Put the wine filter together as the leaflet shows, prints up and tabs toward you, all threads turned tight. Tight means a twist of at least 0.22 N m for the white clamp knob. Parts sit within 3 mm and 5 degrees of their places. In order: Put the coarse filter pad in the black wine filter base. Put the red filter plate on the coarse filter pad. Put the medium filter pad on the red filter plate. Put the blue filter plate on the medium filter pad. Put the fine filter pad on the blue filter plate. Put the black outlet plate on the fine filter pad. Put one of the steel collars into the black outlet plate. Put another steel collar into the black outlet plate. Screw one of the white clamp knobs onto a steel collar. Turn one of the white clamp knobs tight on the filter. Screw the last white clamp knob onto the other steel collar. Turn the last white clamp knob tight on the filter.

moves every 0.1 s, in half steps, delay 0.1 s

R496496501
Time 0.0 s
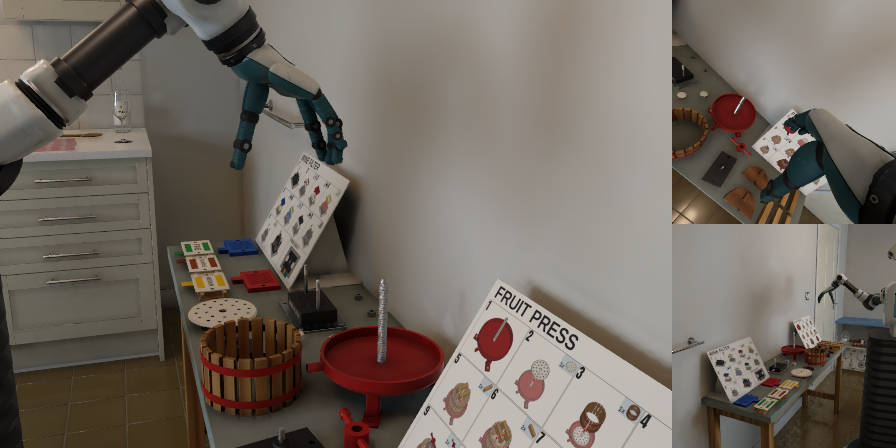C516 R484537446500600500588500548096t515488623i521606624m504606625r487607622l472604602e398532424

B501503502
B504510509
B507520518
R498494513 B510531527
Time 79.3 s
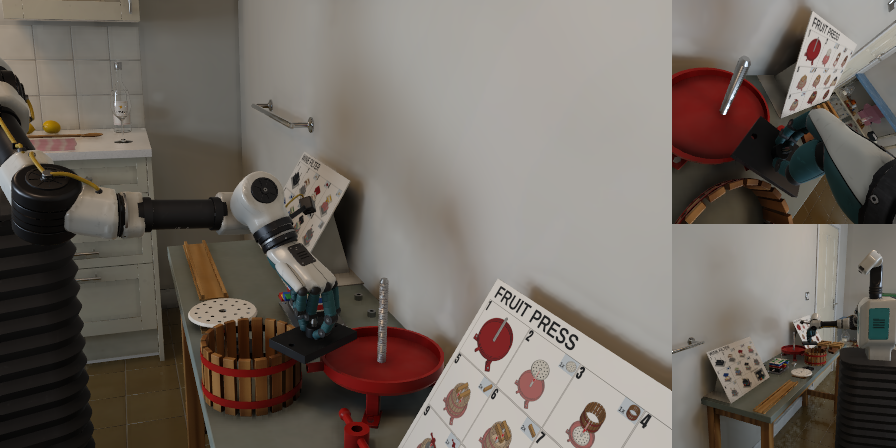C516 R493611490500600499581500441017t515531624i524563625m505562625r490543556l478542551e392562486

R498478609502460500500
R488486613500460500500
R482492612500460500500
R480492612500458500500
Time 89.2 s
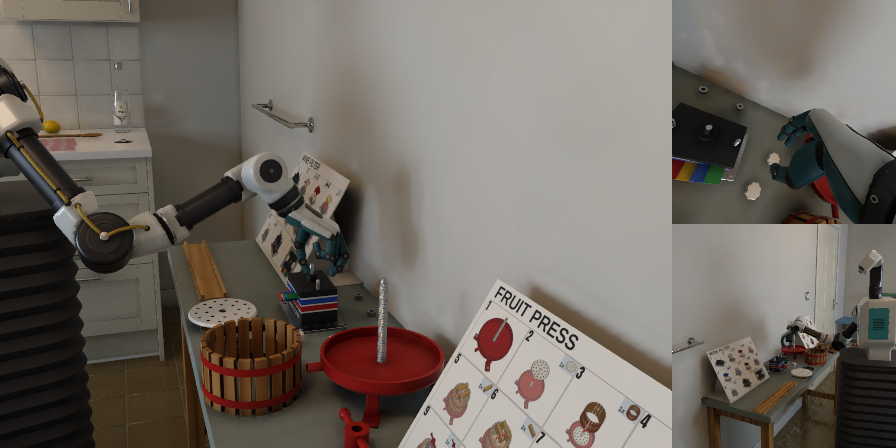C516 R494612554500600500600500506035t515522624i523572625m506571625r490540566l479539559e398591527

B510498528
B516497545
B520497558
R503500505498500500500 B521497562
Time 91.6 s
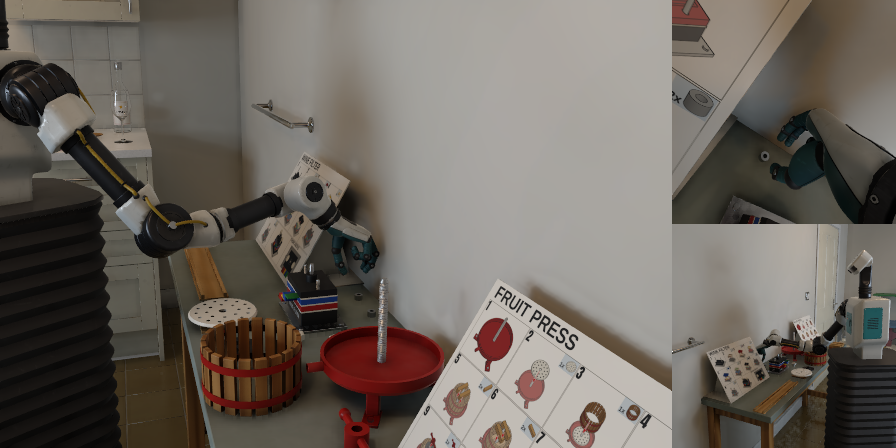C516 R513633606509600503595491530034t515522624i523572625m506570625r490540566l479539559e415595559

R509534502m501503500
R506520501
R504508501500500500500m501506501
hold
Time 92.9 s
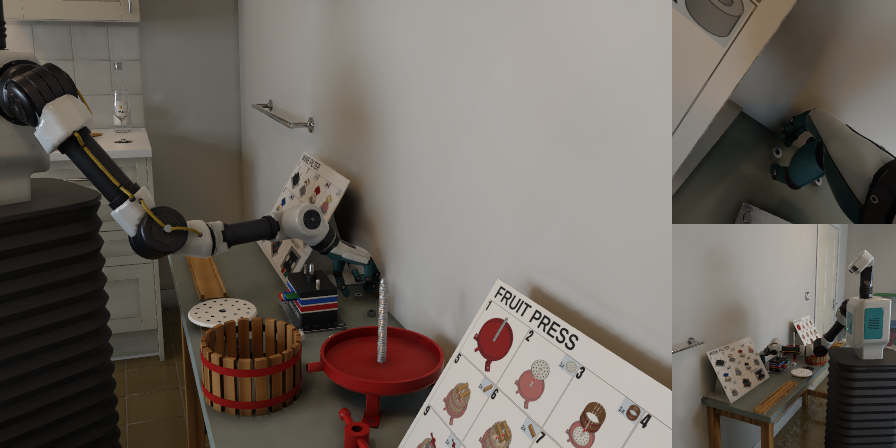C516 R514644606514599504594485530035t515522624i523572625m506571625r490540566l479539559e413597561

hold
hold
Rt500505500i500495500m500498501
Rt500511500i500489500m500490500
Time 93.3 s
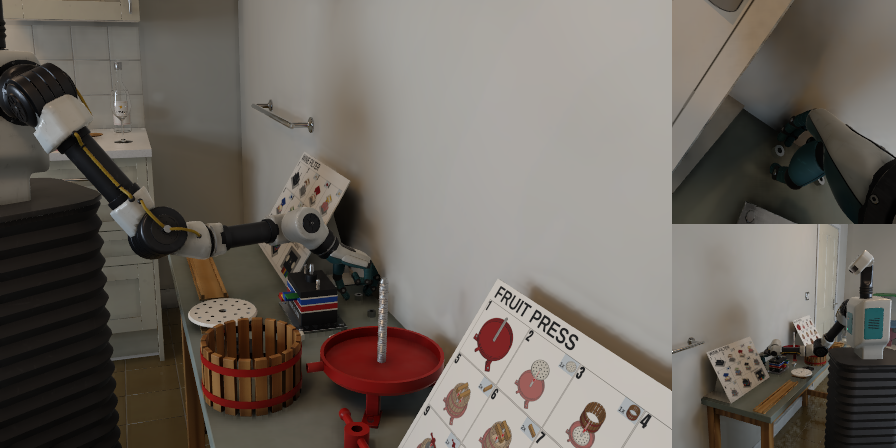C516 R514645606515599505594485530033t515522624i523571625m506570625r490540566l479539559e413597561

R505502503i500489500m500489500
Rt500509500i500495500m500494499
Rt500502500i500495500m500496500
Rt500498500i500499500m500499500
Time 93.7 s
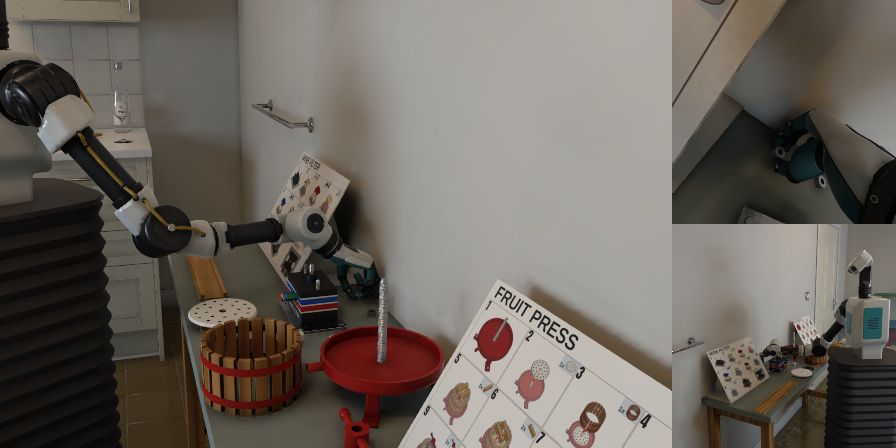C516 R515646606512599504595487530014t515532624i524562625m506561625r490540566l479539559e414596562

Rt500502499i500497499m500497499r500500499
Rt501507498i499496498m500496498r500500497l500500498
Rt501510497
R498496500r500500497l501500497
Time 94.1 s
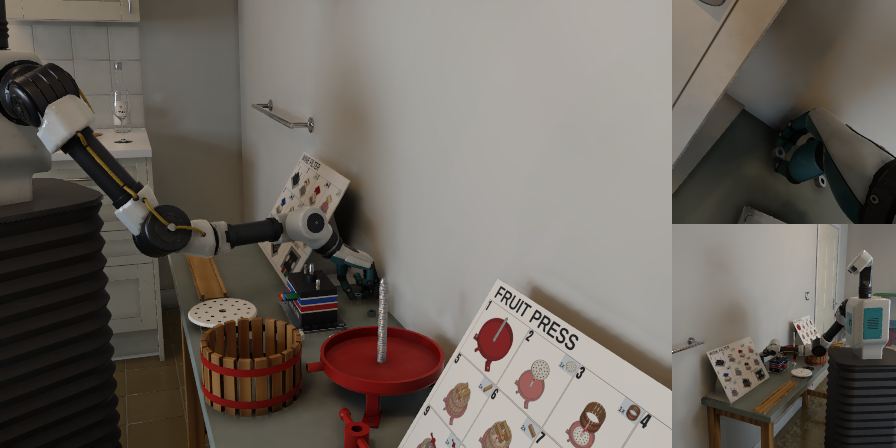C516 R515646606512599504595488530012t515532624i523560625m507559625r490540564l479539558e414596562

Rt501507498i500496499r500500497
Rt500505499r500500497l501501498
Rr500500497l500500498
Ri499496499r500500497l500500498
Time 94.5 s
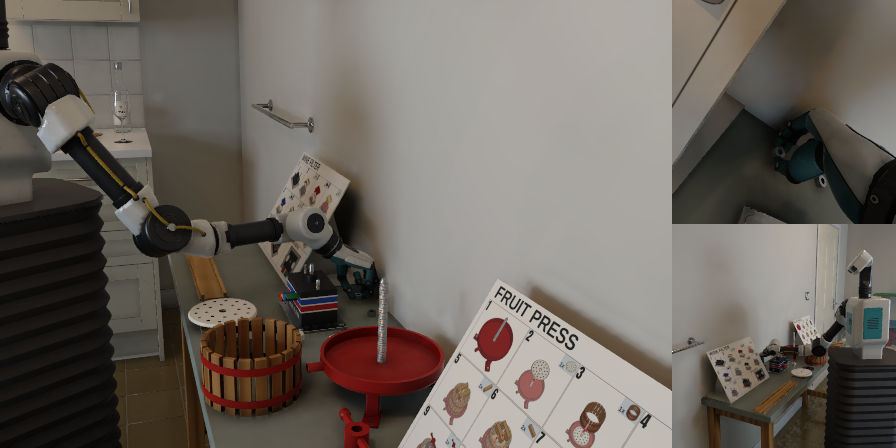C516 R515646606512599504595488530012t515532624i524560625m507559624r490540561l479540555e414596562

Rl500500498
hold
R496484499r499501498l500501498
R494470499
R487454495
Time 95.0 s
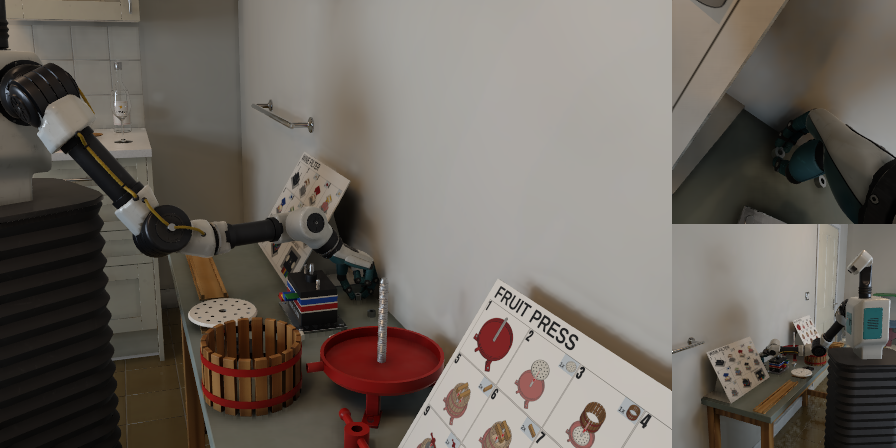C516 R515645606512599504595488530012t515532624i524560625m507559624r490540558l479540553e414596562

R475444489500498500500t501507498r500502499l500501499
R460432482500494500500
R446428476500490500500
R435424470500488500500t501508498i499495499m499497499r500501499
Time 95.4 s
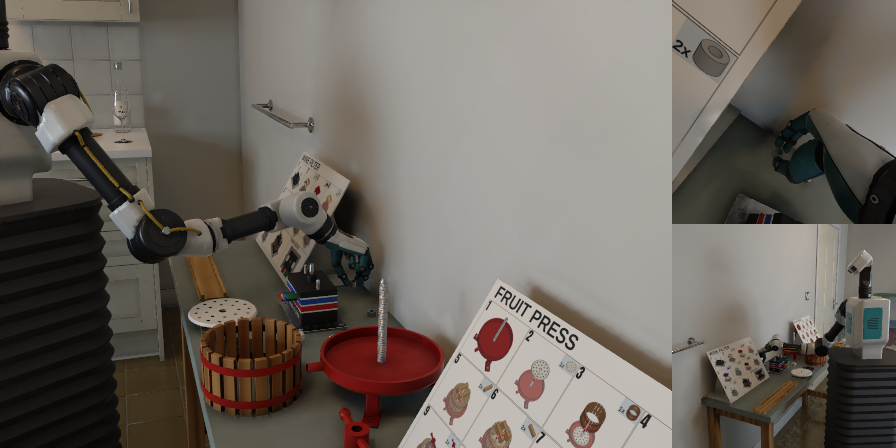C516 R511635604512599504594487531012t515532624i524560625m507559624r490542557l478541551e412597554

R428424466500486500500t501509498m499496499
R425426462500486502500
R427434460500488502500t501510497i499494498m500496499
R433448463500490502500i499493498m500495499
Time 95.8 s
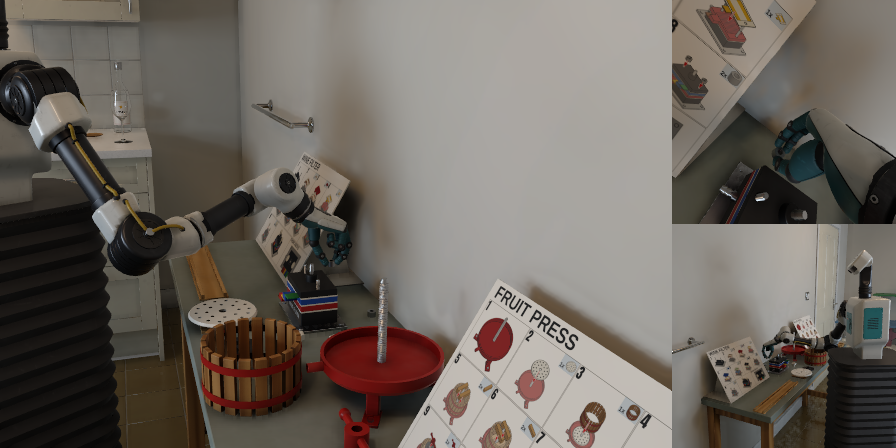C516 R495619597512599505591487540011t515533624i524560625m506558625r490543556l478541551e411588525

R445462468500492502500
R461486477500494502500
R479512486500494502500
R493520493i499494498m500496498
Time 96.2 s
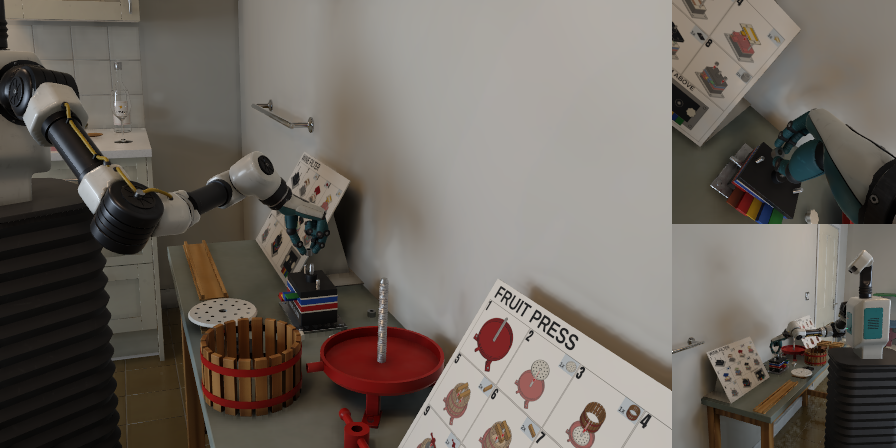C516 R486613591512599506589487544011t515532624i524559625m506557625r490543556l478541551e414572509

R500510498t501507498i499496498m500498498
hold
Rm500498499
hold
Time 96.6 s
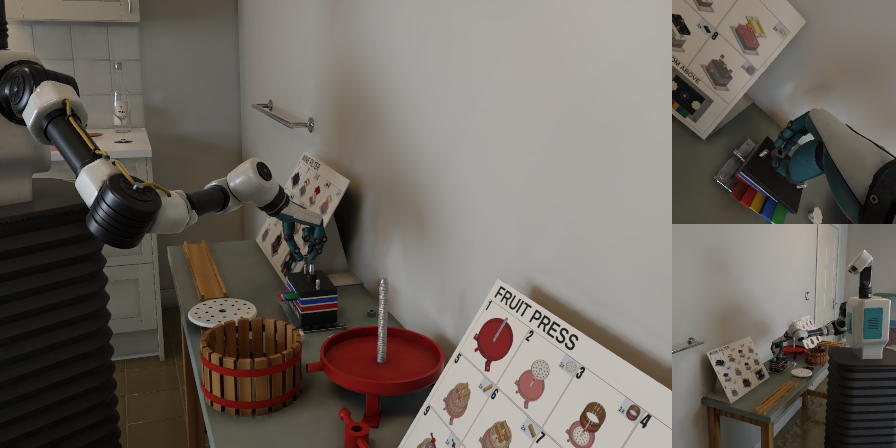C516 R485616590511599506588487546011t515532624i523560625m506558625r490543556l478541551e414571508

hold
hold
R501498504
hold
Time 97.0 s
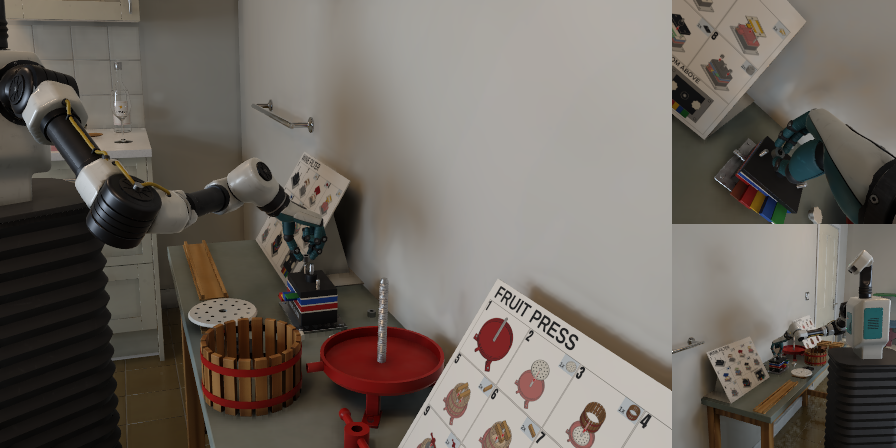C516 R485616590511599506588487546012t515532624i523560625m506558625r490543556l478541551e413571508

hold
R498496502
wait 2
R495500513
R491504524498500500500
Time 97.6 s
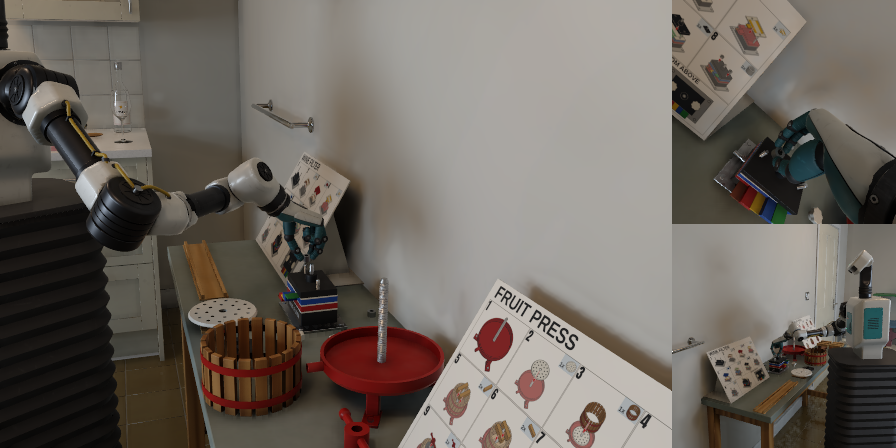C516 R486616590511599506588487546012t515532624i523560625m506558625r490543556l478541551e413574509

R490506522
R494504509
R498504500
R500504500
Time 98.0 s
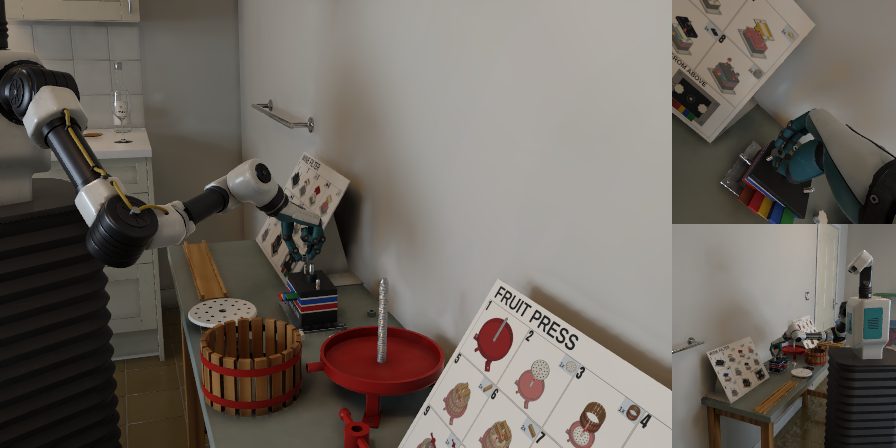C516 R484618593511599505588488546012t515532624i523560625m506558625r490543556l478541551e410582514

R498504502
R498504502
R498504500
R498504500
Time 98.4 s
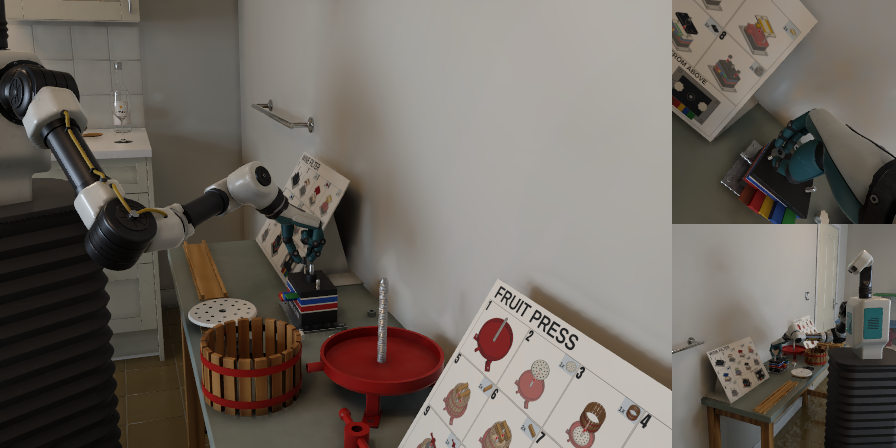C516 R484619593511599505588488546012t515532624i523560625m506558625r490543556l478541551e409583515

R498502500
R498500502
hold
hold
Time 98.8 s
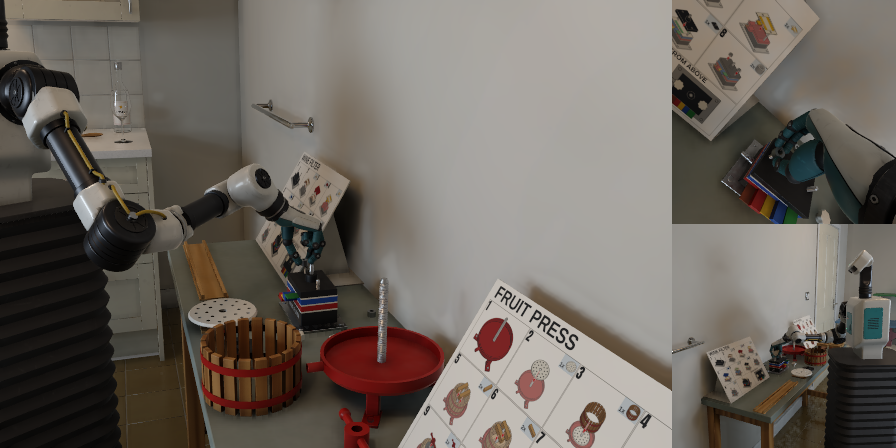C516 R484620593511599505588488546012t515532624i523560625m506558625r490543556l478541551e408584515

hold
R498508502
R498516502t500507498i500496499
R498518500
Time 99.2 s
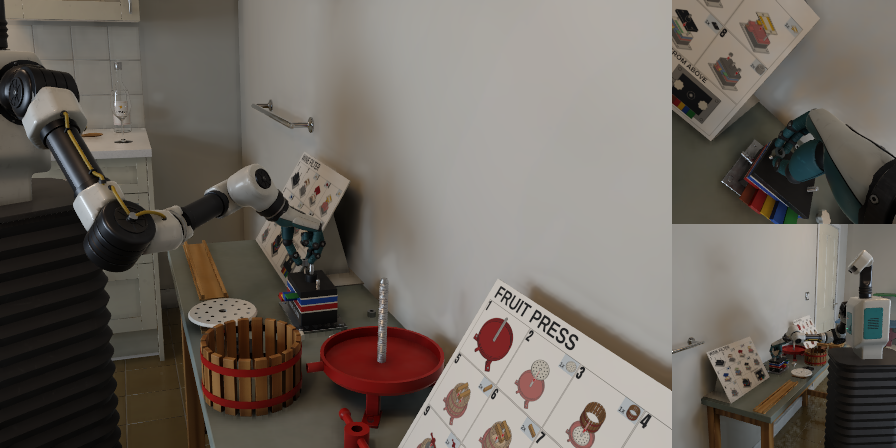C516 R484621593511599505588488546012t515532624i523560625m506558625r490543556l478541551e407585517

R498514500t500508498i499494499m500495498
R496508501t501509498
Rt501510497i499493498m500494497
hold
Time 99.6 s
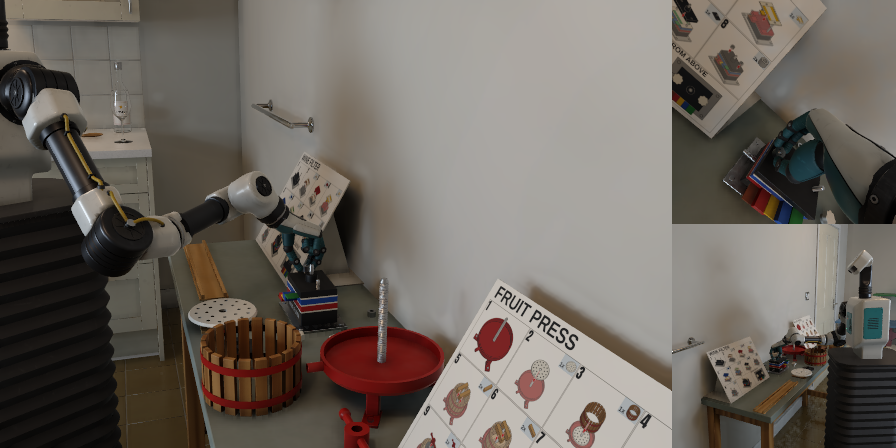C516 R485624593511599505588488546011t514533624i524560626m506559625r490543556l478541551e406587517

Rt502509498
hold
Rt501505499i499497499m500497499
Rt500500499i499500500m500500501
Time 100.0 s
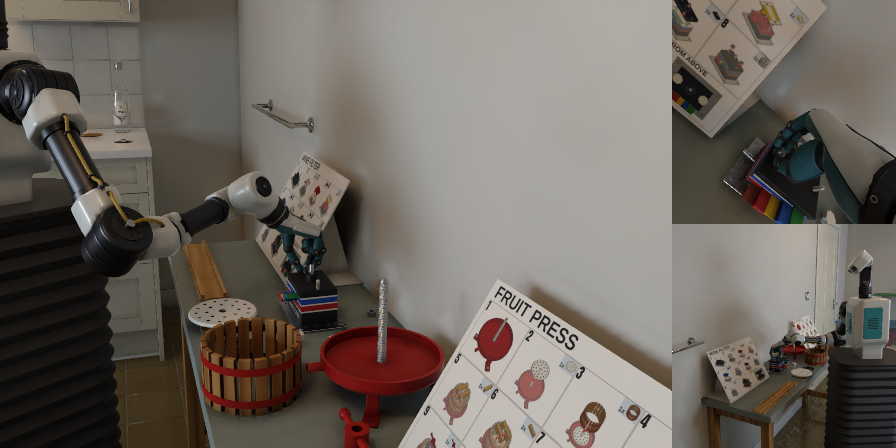C516 R485624593511599505588488546011t514533624i524559625m507559625r490543556l478541551e406587517

Rt500498500i500502500m500502500
Rt500496500i500504500m500504500
Rt500491501i500510500m500510499r500499502l500499501
Rt501493500m500511499r500497503l501497503
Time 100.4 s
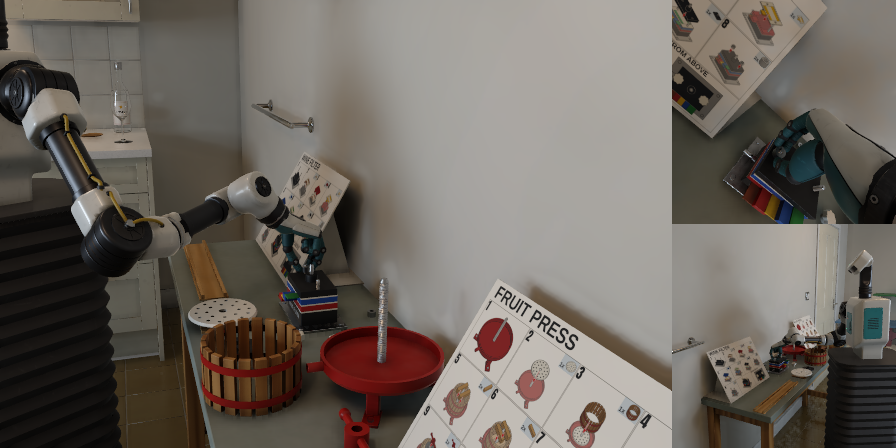C516 R484624593511599505588488546015t514531624i524562626m507561626r490543556l478541551e406587517

Ri500505500m500507500r500498506l500498505
Rt501499500m500501500r500499504l500499503
R500488502r500500503l500500502
R500472502r500500502l501500502
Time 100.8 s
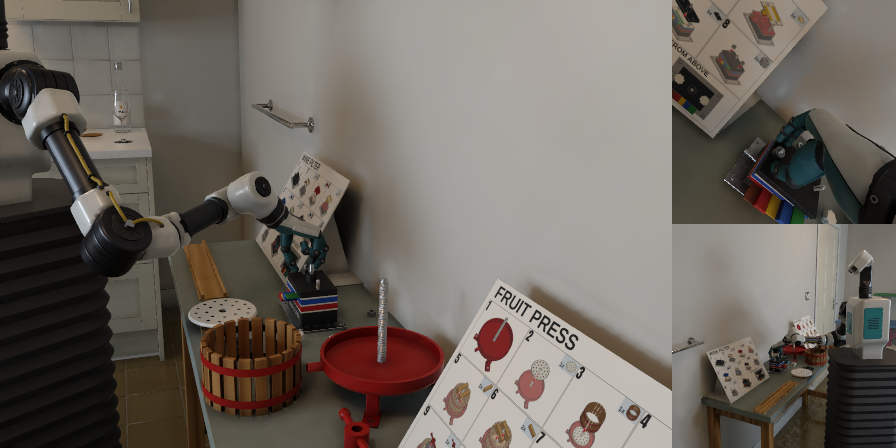C516 R484624593511599505588488546031t514524624i524569626m507570625r490540561l478539555e406587517

R510456498500506500500r500500502
R527448492502516502500r500500502
R551458488504532501500r500500502l500500502
R570482482507548503500r500500502
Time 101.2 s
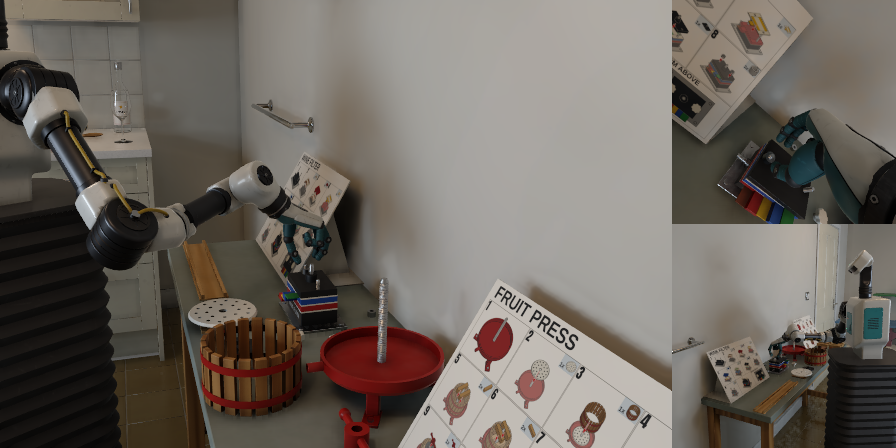C516 R488616592510599506591488539030t515524624i524569626m507569625r490540564l479539557e412582517

R577506478509560504500r500500502l500500502
R575522479509564502500
R570534482508566500500
R564542483508566500500
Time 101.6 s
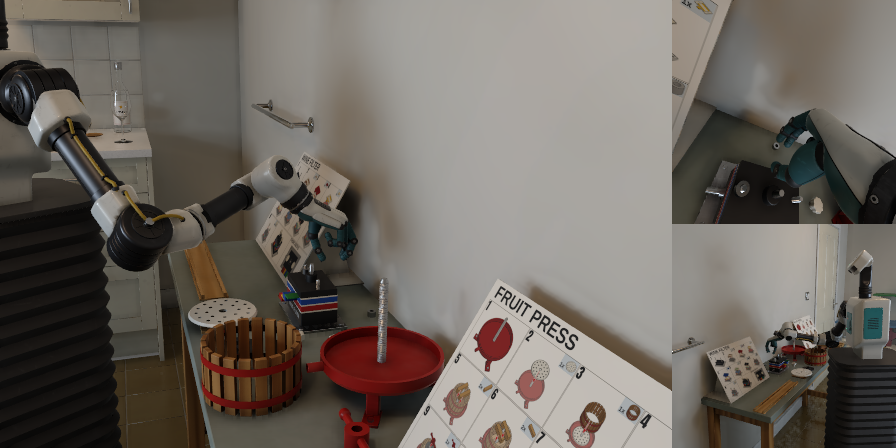C516 R504618588511599508599489499030t515524624i524569626m507569625r490540566l479539559e413592536

R558546484508566498500
R554554485508566498500
R548560486507560496500
R540560488505552495500
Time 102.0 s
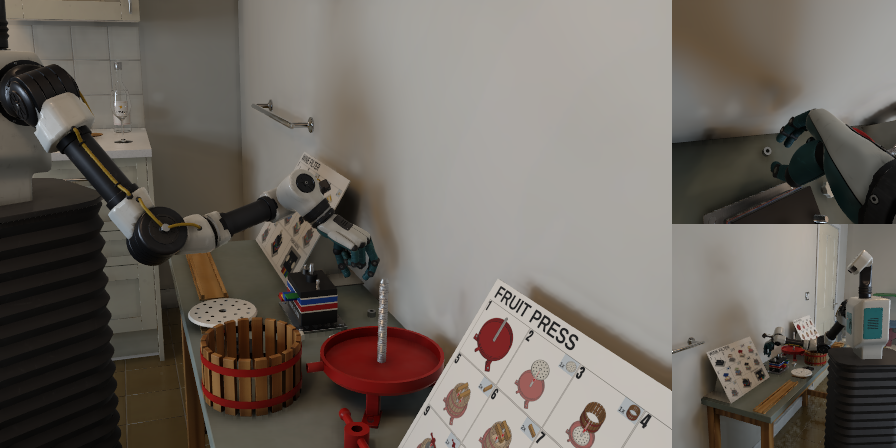C516 R515627585513599509591491460030t515524624i524569626m507569625r490540566l479539559e415594551

R527554492503538495500
R514544497502524498500
R504530497502512498500
R500512498
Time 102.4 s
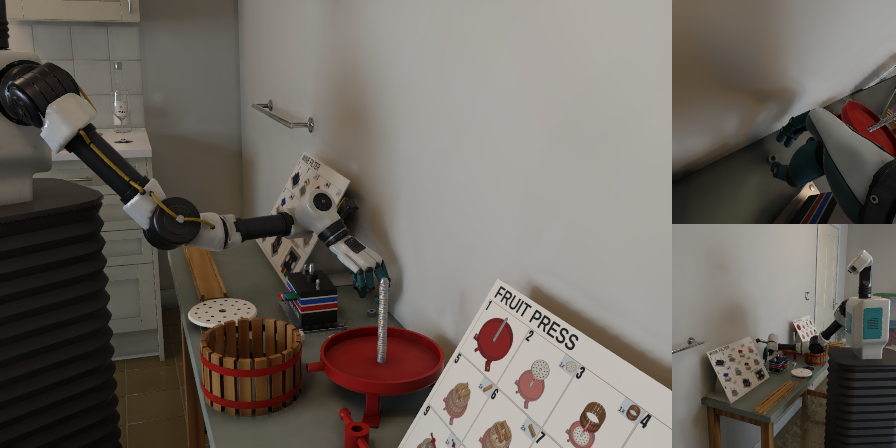C516 R522638583517598507577492436030t515524624i524569626m507569625r490540566l479539559e418592564

hold
hold
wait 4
R496494499
hold
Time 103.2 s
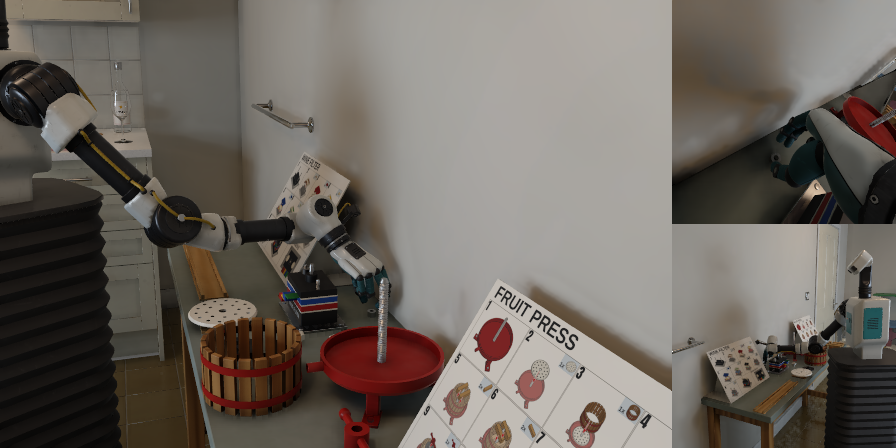C516 R522640583518598508575491435030t515524624i524569626m507569625r490540566l479539559e418592565

hold
R498496498
hold
R498498498
R496504499
R496512499
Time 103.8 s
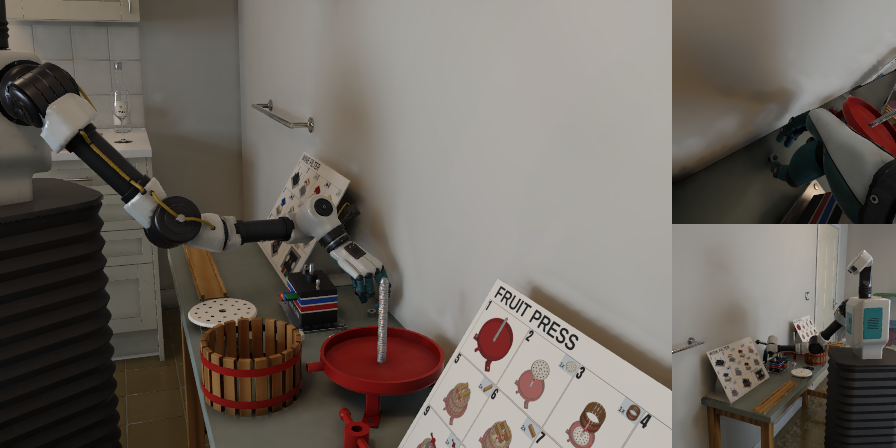C516 R522640583518598508575491435030t515524624i524569626m507569625r490540566l479539559e418592565

R496518501
R498518500500500500500
R498516500
R496512499
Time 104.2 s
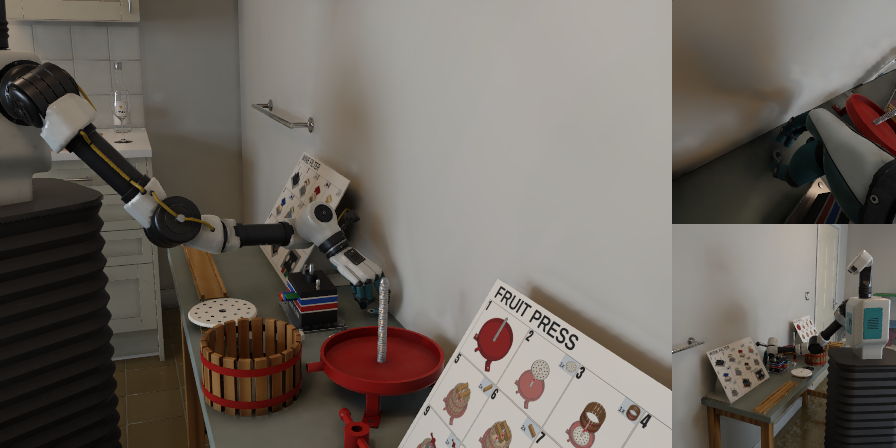C516 R522644582518598507575491435030t515524624i524569626m507569625r490540566l479539559e418592566

hold
R496500499
hold
hold
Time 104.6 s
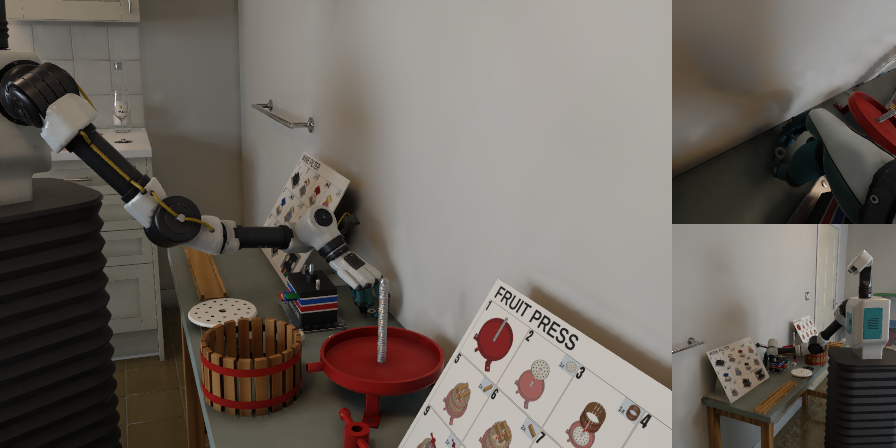C516 R521646583518598508575491435030t515525624i524569626m507569625r490540566l479539559e418592567

Rt500505500i500493500m500494500
Rt500502500i500498500m500499500
Rt501506499i499496499m500497499r500500499l500500499
Rt501511497i499495498m499496498r500500497l501500497
Rt501512497i499494498m499494498
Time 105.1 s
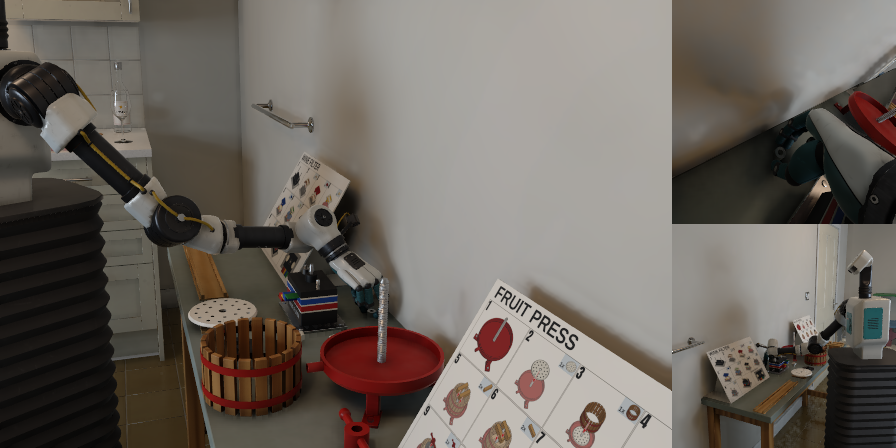C516 R521646583518598508575491435024t515527624i524566625m507567625r490540566l479539559e418592567

R498496500r500500497l501501497
Rm500498500r500500497l501500497
Ri499496499
Rm500499500r500500497l500500498
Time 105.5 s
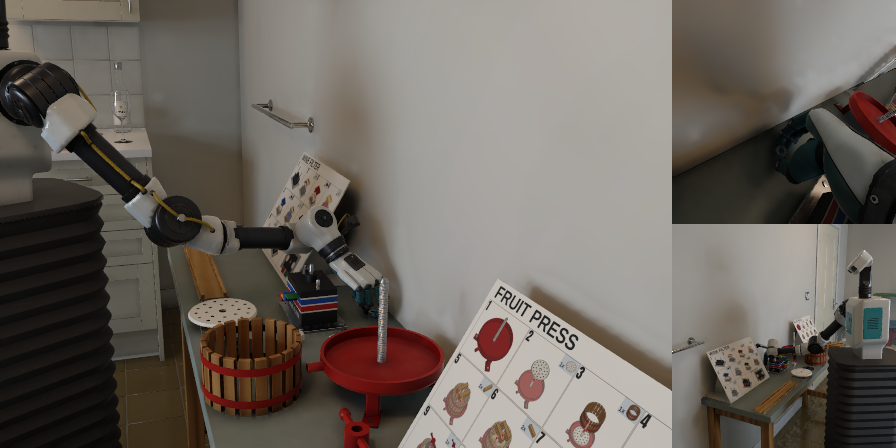C516 R522646582518598507575491435012t516535622i523563624m506562623r490540562l479539556e418592567

Rm500498499r500500497l500500498
Ri500495499
Rt501505499r500501498l500501498
hold
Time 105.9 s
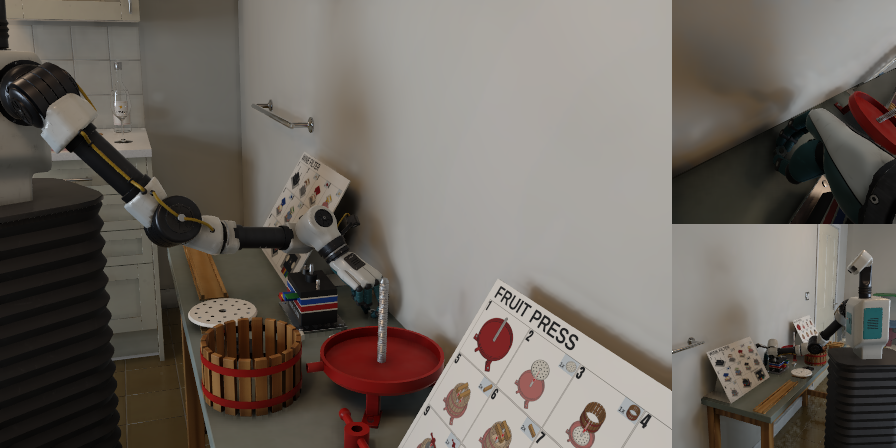C516 R522646583518598507575491435012t516534622i523562624m506561623r491540559l479539553e418592567

Rt501506499m500498500r499501498
R498488498r499501499l500501499
R498474498
R498458498t500506498i499495499m500497499r500502499
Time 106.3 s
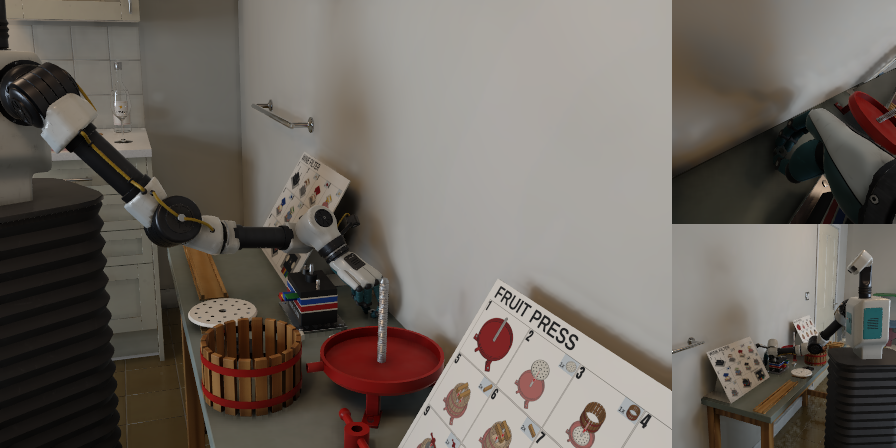C516 R522646583518598507575491435011t516535623i524561624m506561624r490541557l479540551e418592567

R498448500l500501500
R498448500
R498454500t500503499i499497499m500499500
R496468501
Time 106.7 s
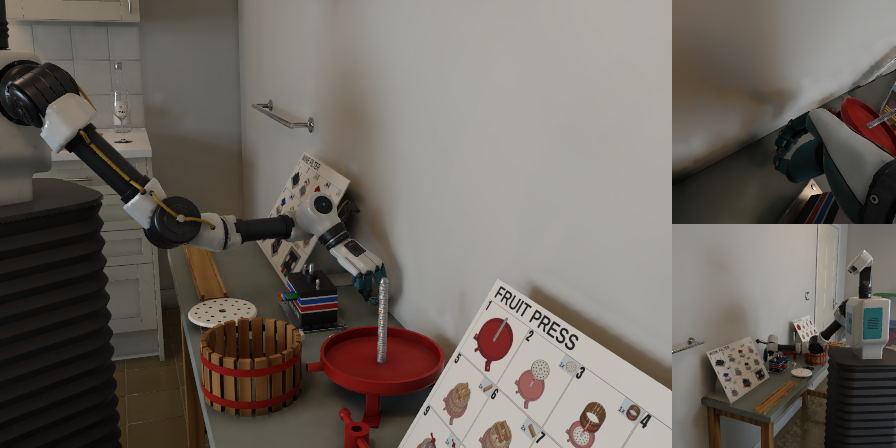C516 R522637582518598507575491435011t516535623i524561625m506560624r490543556l478542551e419592564

R496482501t501504499
hold
R498494498
hold
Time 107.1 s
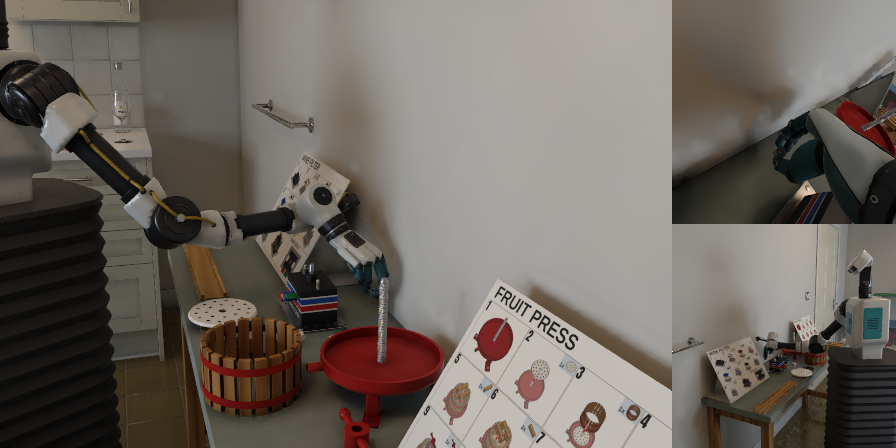C516 R521634583518598507575491435012t516534623i523561625m506560624r490543556l478542551e419592563

hold
R498488500e503488504
R498472500t500505499e503474504
R498454500m500498499e501456504
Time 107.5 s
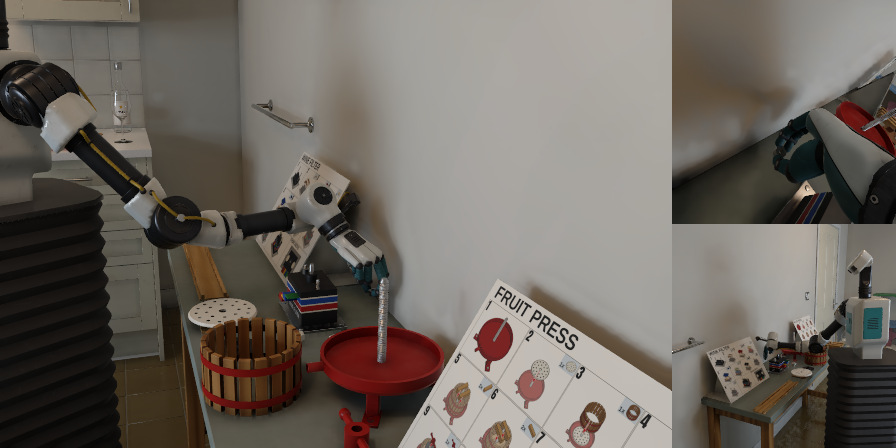C516 R522632583518598507575491435012t516534623i523561625m506560624r490543556l478542551e419590563

R498444500i500496499e500448502
R496442501t501506498e501446504
R496446501e501448504
R496452499e500448502
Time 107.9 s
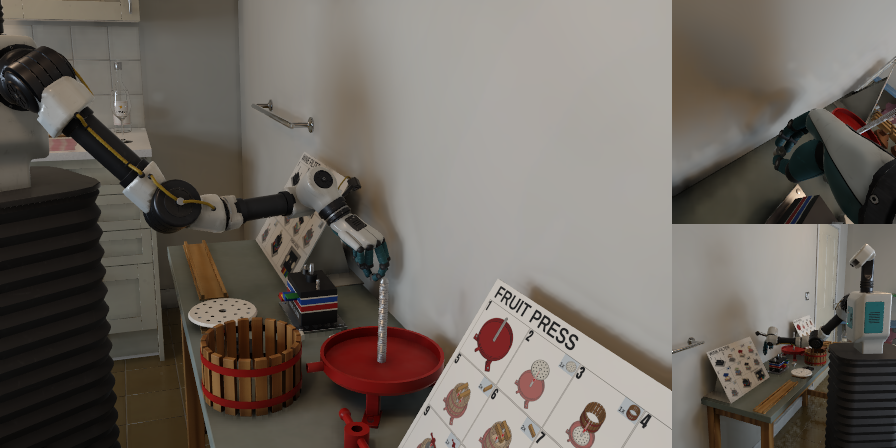C516 R522623583518598507575491435011t516534623i524561625m506560624r490543556l478542551e419582564

R498452498t500504499e500448502
R498452500e501448504
R496454501e501450504
R496456501e500452502
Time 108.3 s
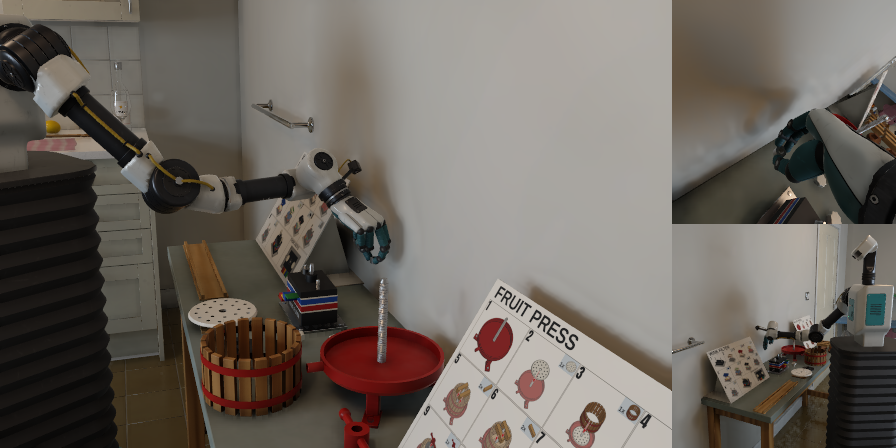C516 R522614582518598507575491435011t516534623i524561625m506560624r490543556l478542551e419572564

R496456499e500452502
R498462498e501452504
R496474499e501460504
Re501480504
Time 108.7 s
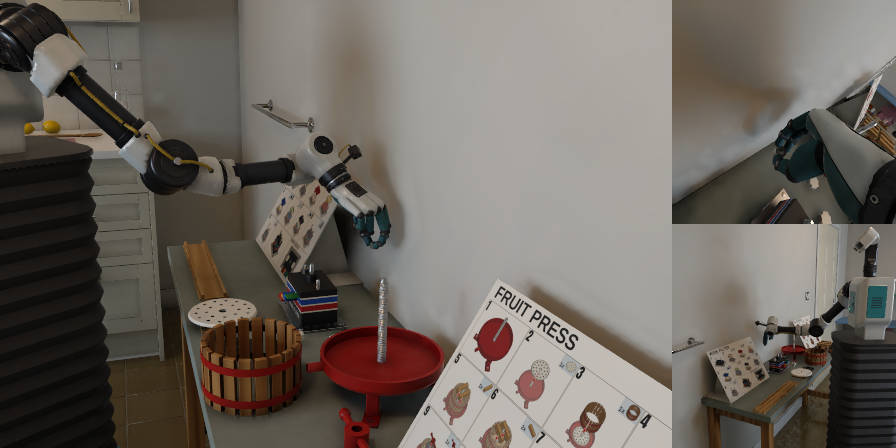C516 R522606582518598507575491435011t516534623i524561625m506560624r490543556l478542551e419563564

R496498501
hold
hold
hold
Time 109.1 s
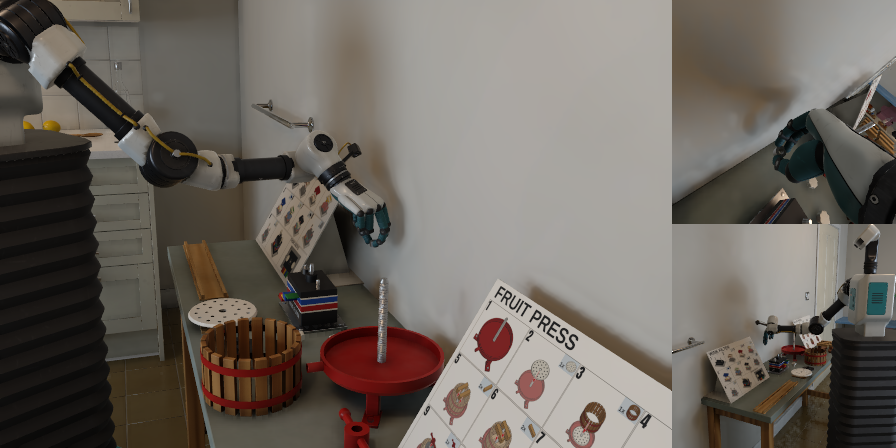C516 R521605583518598507575491435011t516534623i524561625m506560624r490543556l478542551e418560565

R482498489500492500500
R463506479500482500500
R444514466500466500500
R433516461500452500500
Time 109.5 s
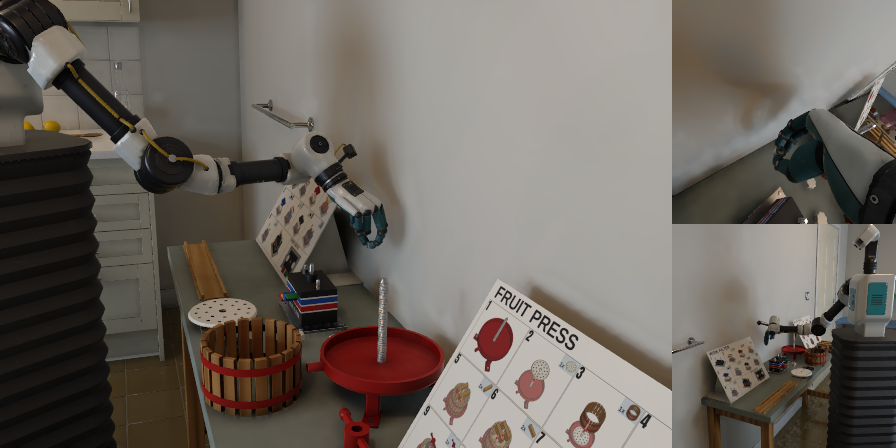C516 R517607580517598509580491441011t516534623i524561625m506560624r490543556l478542551e413565553

R423520454500440500500t501506499
R419522453500434500500t501508498i499496499m500497499
R419524455502438500500
R427522462502446502500t501509497i499495499
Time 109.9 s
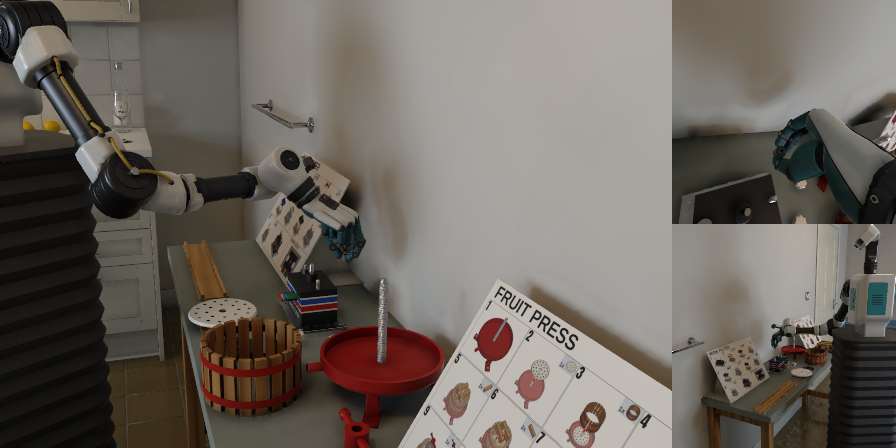C516 R504611572513598513596491473011t516535624i524561625m506560624r490543556l478542551e405565529

R441520473502462502500
R460518482500476502500i499494498
R478514490500488500500t500506498i499495498
R493504497500494500500t500504499i499496499m500498500
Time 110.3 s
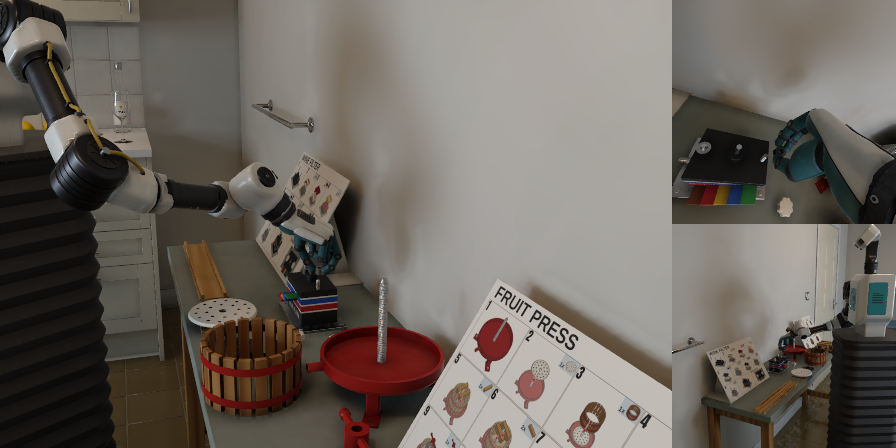C516 R491616566508598517600491502010t516535623i524561625m506560624r490543556l478542551e400554507

R498498500
Rt500505499
hold
hold
